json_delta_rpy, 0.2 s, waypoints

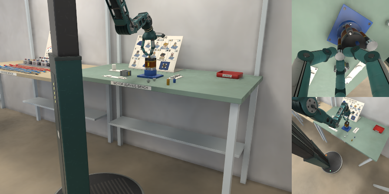R 492 330 1005, 0 0 -100, -87 -48 0, 16, tips 0 -17 151, 13 8 151, -15 8 151. Base. Camera -300 -1185 1166, 43 86 -26, 89 -45 0

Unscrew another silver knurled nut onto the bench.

{"arm": {"position": {"x": -0.3, "y": -0.3, "z": 2.1}, "rotation": {"roll": 0.1, "pitch": -0.1, "yaw": -0.1}, "grip": 0.01, "thumb": {"thumb_x": 0.0, "thumb_y": 10.3, "thumb_z": -4.8}, "index": {"index_x": -11.3, "index_y": -8.4, "index_z": -7.2}, "middle": {"middle_x": 11.3, "middle_y": -7.4, "middle_z": -6.7}}}
